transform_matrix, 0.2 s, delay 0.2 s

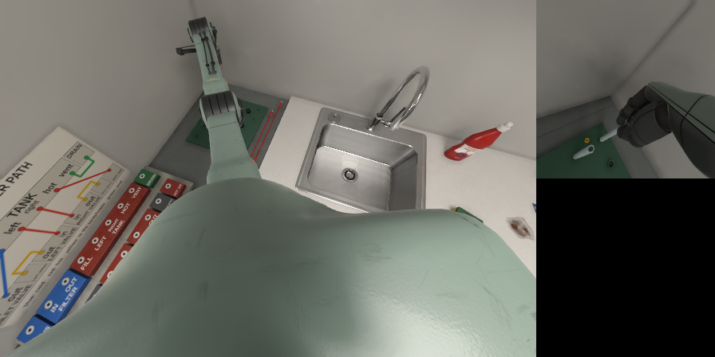R 932 -46 1066, 0 -1 -100, 98 -18 0, 1, tips 20 46 148, 31 65 149, 8 68 149, -14 51 68. Base. Camera 86 -20 1641, 38 -14 -91, -34 -94 0
matrix: 0.178 0.984 -0.001 0.932 0.984 -0.178 -0.006 -0.046 -0.006 0.001 -1.000 1.066; gripper: 0.001; thumb: 0.020 0.046 0.148; index: 0.031 0.065 0.149; middle: 0.008 0.068 0.149; ring: -0.014 0.051 0.068
base: 0.000 0.000 0.000

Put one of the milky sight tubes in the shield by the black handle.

matrix: 0.179 0.982 0.056 0.930 0.984 -0.178 -0.017 -0.044 -0.007 0.059 -0.998 1.099; gripper: 0.000; thumb: 0.020 0.056 0.145; index: 0.030 0.061 0.148; middle: 0.007 0.062 0.147
